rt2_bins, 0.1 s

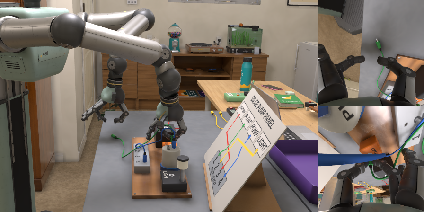R 660 -114 87, -1 35 -94, -100 5 3, 5, tips 0 -14 144, 23 78 145, 0 9 145, -23 78 145. L 381 -9 71, -11 -6 -99, 90 41 -13, 26, tips 0 23 129, 23 -103 129, 0 -21 131, -23 -102 129. Base. Camera 953 -1317 551, -26 92 -28, 96 28 3

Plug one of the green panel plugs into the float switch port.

0 128 128 126 128 128 128 255 128 128 128 128 128 128 128 128 128 128 128 128 128 128 128 128 128 128 202 128 128 128 128 128 128 128 128 128 128 128 128 128 128 128
